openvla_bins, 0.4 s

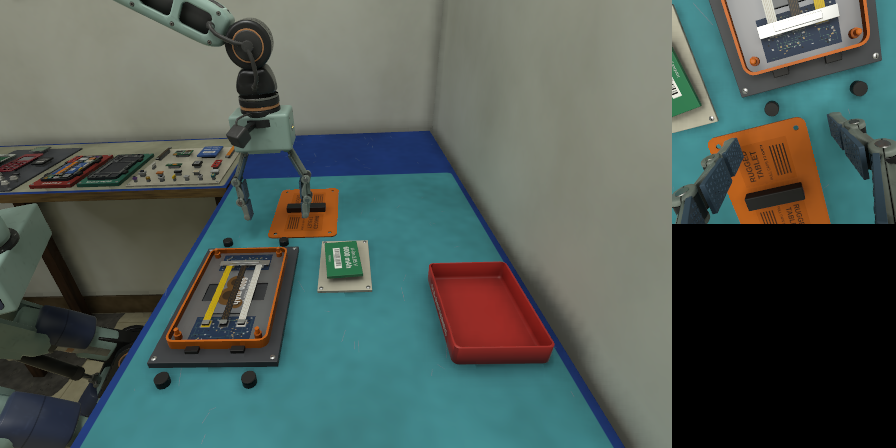R -111 -28 707, 6 85 52, -100 4 5, 94. Base. Camera 400, -4 -86 -52

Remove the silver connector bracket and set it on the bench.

101 162 75 128 128 128 174 128 128 128
